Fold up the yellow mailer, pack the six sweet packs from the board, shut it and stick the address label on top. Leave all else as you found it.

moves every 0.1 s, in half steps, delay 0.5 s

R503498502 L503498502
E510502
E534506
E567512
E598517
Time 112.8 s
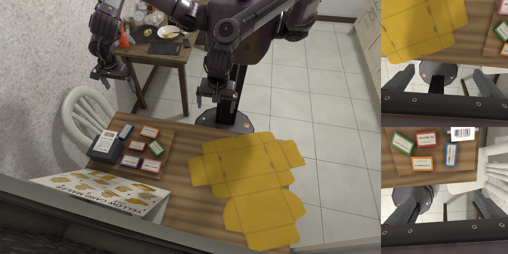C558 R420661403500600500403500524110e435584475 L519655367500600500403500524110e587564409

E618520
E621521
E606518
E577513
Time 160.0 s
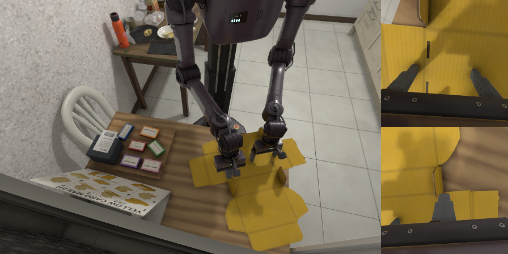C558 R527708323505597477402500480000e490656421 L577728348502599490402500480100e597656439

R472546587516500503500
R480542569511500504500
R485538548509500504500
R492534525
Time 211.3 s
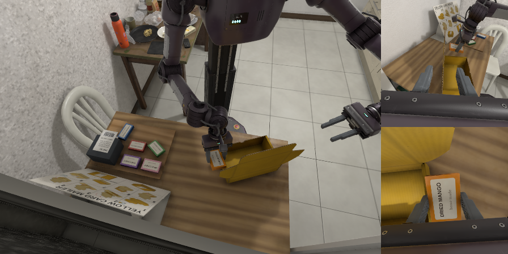C558 R523701335500596471402494479057e473654420 L610654336410537479478501597044e659620423

R572568519509500497500
R568568518509498497500e543484455
R550562513513498496500
R527552509515500495500
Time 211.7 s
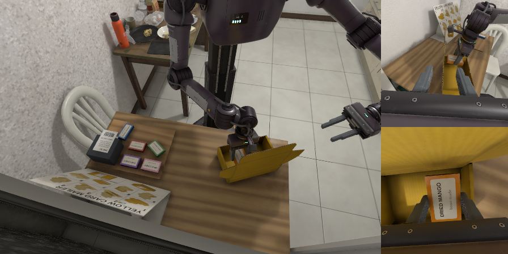C558 R548704338501597476402495479057e483654411 L610654336409537479478501597044e659620423

R509538508511500496500
R499522504502500498515
R498508502500500500514
R496502501
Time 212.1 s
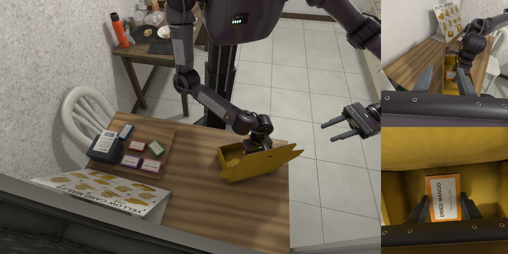C558 R564719342501598482403497478057e491651402 L610654336409537479478501597044e659620423

hold
hold
hold
R498494502
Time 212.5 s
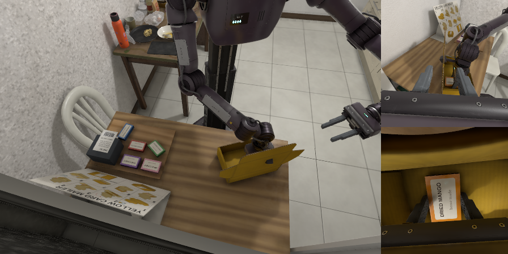C558 R567726342503599488403500478057e496649399 L610654336409537479478501597044e659620423

R493472503494500499500
R486448500490500500500
R460436495489500502500
R437434489489500502500
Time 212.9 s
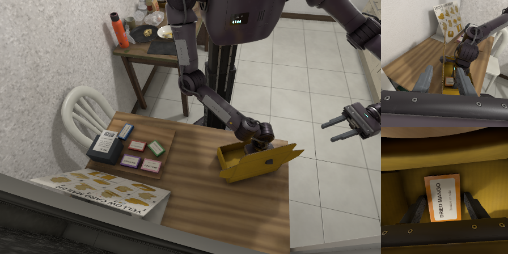C558 R566727342502599489403500478072e496649399 L610654336409537479478501597044e659620423

R426436485490500500500
R422438484490500500500
R411450484491500503500
R399468486491500503500
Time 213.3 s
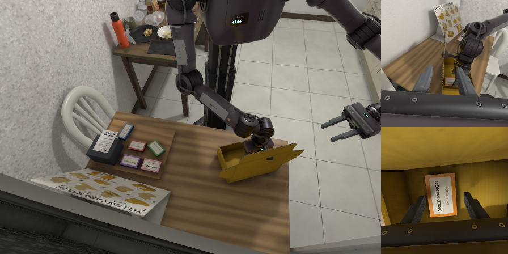C558 R563717342502598483403498478071e491651402 L610654336409537479478501597044e659620423

R387482486494502501500e448500529
R378492487494502501500e446496527
R378496489496500501500e448494529
R379496493496498501500e450492528
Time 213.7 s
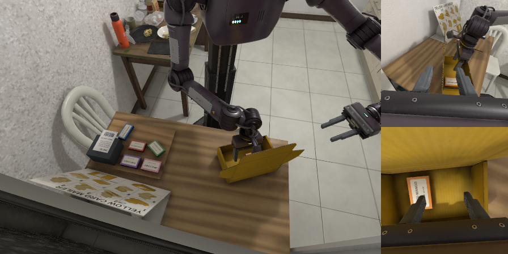C558 R546704338502597475403496478071e483654411 L610654336409537479478501597044e659620423

R382496499497492504500e447486525
R383498506499482504503e444482520
R387500508501468506500
R386502512503456509500
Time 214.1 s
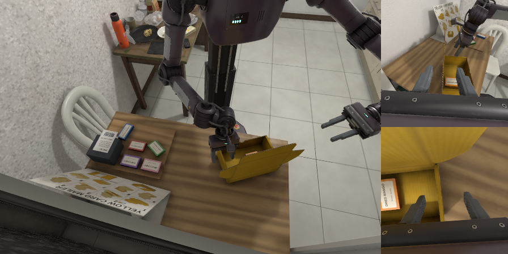C558 R520702335501596471402494479071e471653419 L610654336409537479478501597044e659620423

R385502516503454507500
R383502520503458507500
R381500519503458507500
R381500517505458507500e447454513
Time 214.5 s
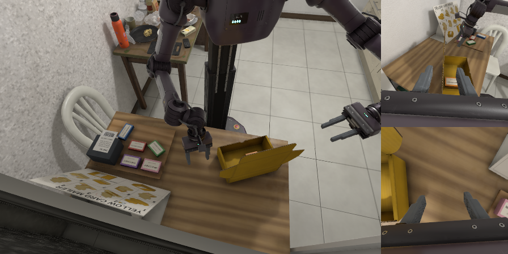C558 R495702335502595470407491465073e457649424 L610654336409537479478501597044e659620423

R381502518503458509500e456456508
R383502518503458509500e456454506
R383500520503458509500e460454499
R381500519503458507500e465454494
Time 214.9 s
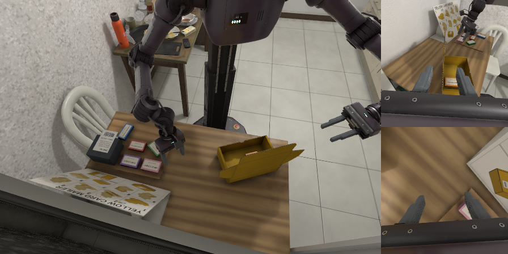C558 R469702339507596474425488436074e440638429 L610654336409537479478501597044e659620423

R381500519503458507500e468454484
R389500517503462509500
R433500510501476506500
R481498507
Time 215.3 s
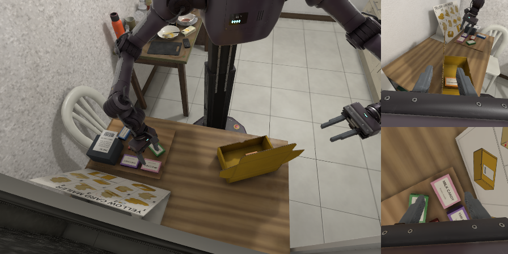C558 R446702342509597478446486417074e433630431 L610654336410537479478501597044e659620423

R501498504
hold
R504504503502500500500
R504528503510500500500
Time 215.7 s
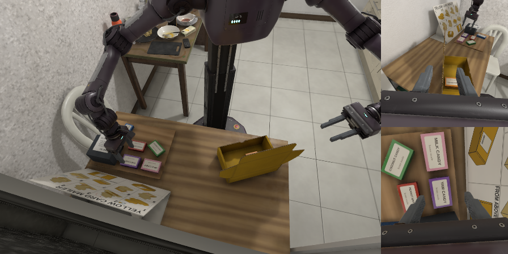C558 R422703345510598483474486405074e425620429 L610654336410537479478501597044e659620423

R501552504517500497500
R500560502519500497500
R502558502514500499500
R501550504508500499500
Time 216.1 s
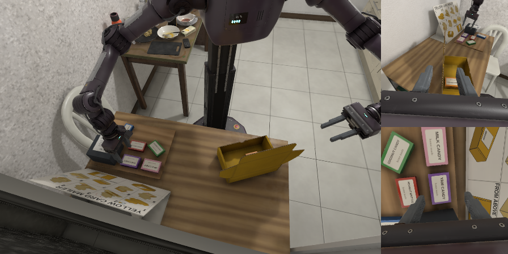C558 R421703345510598484475487404074e425619428 L610654336410537479478501597044e659620423

R501540506
R501532504
R501528504
R502516500
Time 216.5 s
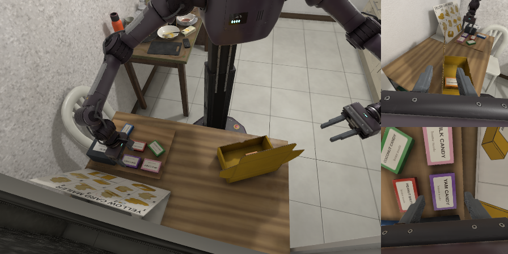C558 R421714345512599495475498403074e427622419 L610654336410537479478501597044e659620423

hold
hold
R500496502500500502471
hold
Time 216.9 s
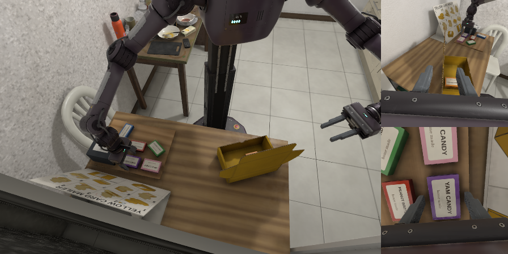C558 R421724346512599497475501403074e432626413 L610654336410537479478501597044e659620423

hold
hold
hold
hold
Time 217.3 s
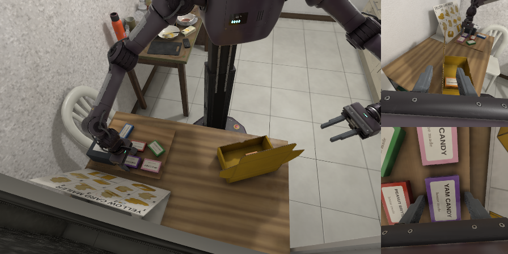C558 R421725346512599498475501403074e432626413 L610654336410537479478501597044e659620423

R502496502
R502484502
R502470502
R501462504
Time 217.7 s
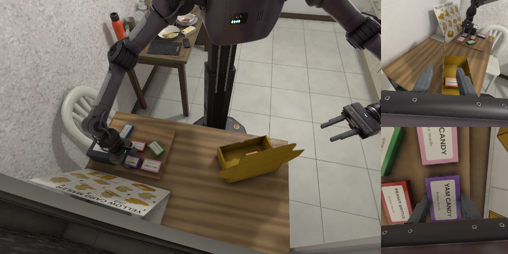C558 R421725346511599498475500403054e432626413 L610654336410537479478501597044e659620423

R501464504
R502478502
R504492503
hold
hold
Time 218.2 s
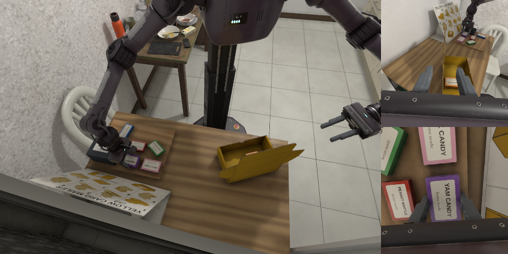C558 R421720346511599497475500403054e430624415 L610654336410537479478501597044e659620423

hold
hold
R501496504
hold
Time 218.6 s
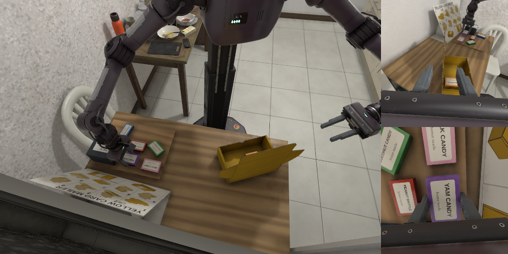C558 R421718346511599498475500403054e429623415 L610654336410537479478501597044e659620423

R501496504
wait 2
R502452502490500500500e484488534
R508412501481502503500e466462563
R534420502482512501500e472462556
R568452496486522498500e493494537
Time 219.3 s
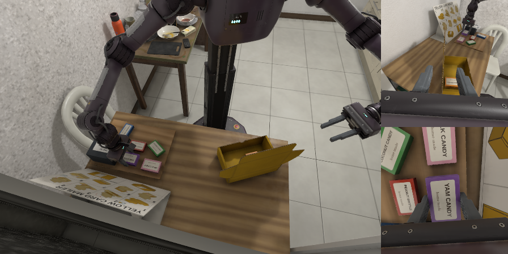C558 R421717346511599498475500403054e429623415 L610654336410537479478501597044e659620423

R595478490491532494500
R613490483495540493500
R619496483497542493500
R619496485495542493500
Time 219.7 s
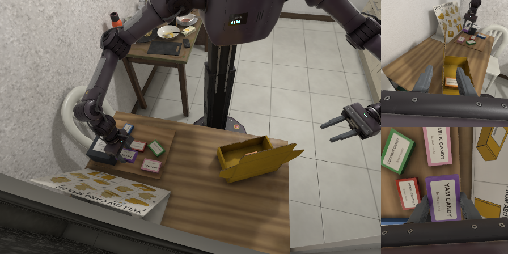C558 R424704346510599487471490405054e424617426 L610654336410537479478501597044e659619423

R616496486495542493500
R616494488495542491500
R616494486495540491500
R616496486497540493500e566558469
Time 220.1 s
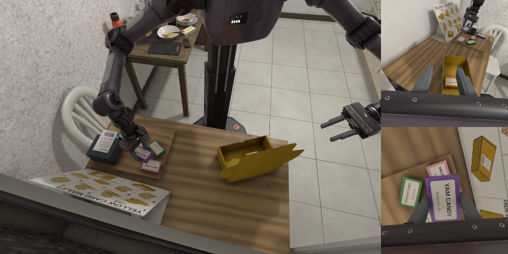C558 R447702342509598480446488417054e428625429 L610654336410537479478501597044e659620423

R617496484497542493500
R617496484495542493500
R610496489495544493500e591552480
R603496494497542493500e594546486
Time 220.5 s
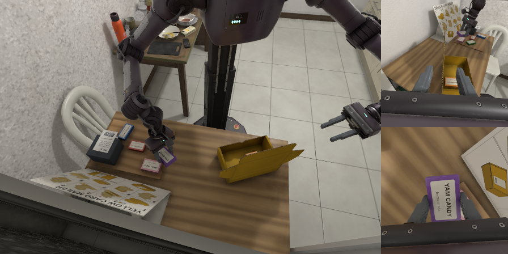C558 R469701339507596474424489436054e435632427 L610654336410537479478501597044e659620423

R606498498501526496500
R613500504502508498500
R616502508502500498500
R616502512504498499500
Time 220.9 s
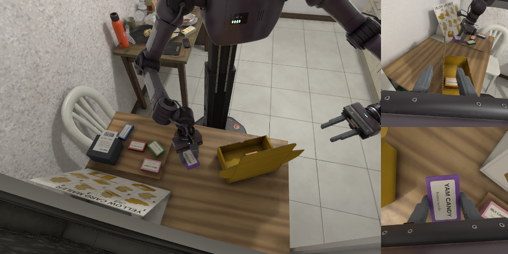C558 R495700335503595470407491463054e450644421 L610654336410537479478501597044e659620423

R613504516506500499500
R605514515507500497500
R569542510511498498500
R528570505515498497500
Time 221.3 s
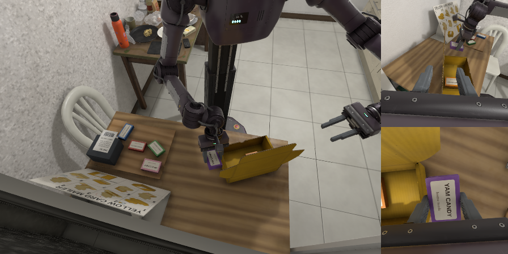C558 R520701335500596471402494479054e469652417 L610654336410537479478501597044e659620423

R504584503515500495500e497486461
R496582501515500497500e497486461
R494562501511500498500
R495536503
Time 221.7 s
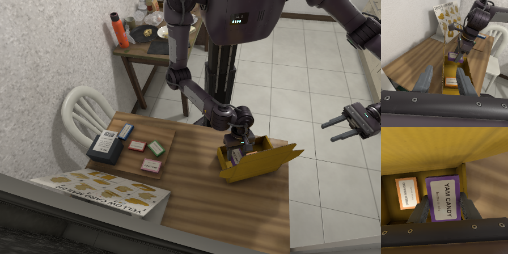C558 R545706338500597477403495478054e483653408 L611654336409537479478501597044e659620423

R495522503
R495518503500500500515
R496510501500500500514
hold
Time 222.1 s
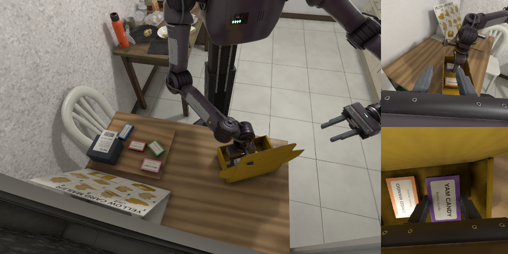C558 R546723338502599488403500478054e483651402 L610654336410537479478501597044e659620423

hold
R498498502500500500500
R498498502
R498494502
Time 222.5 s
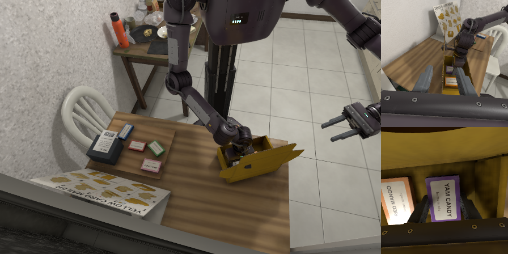C558 R546726338503599488403500478054e483650401 L610654336409537479478501597044e659620423

R500470502496500499500
R500442502490500500500
R499418504486500501500
R495406503483500503500
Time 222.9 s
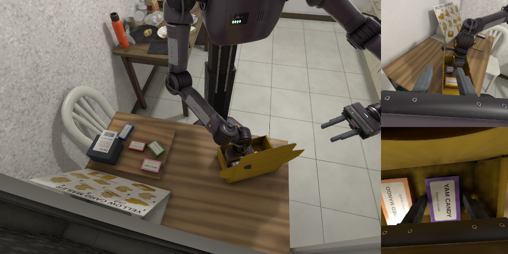C558 R545727338502599488403500478068e483650401 L610654336409537479478501597044e659620423

R468420498486502501500
R430444494487502502500
R396468490491500503500
R378486487494500501500e441494526
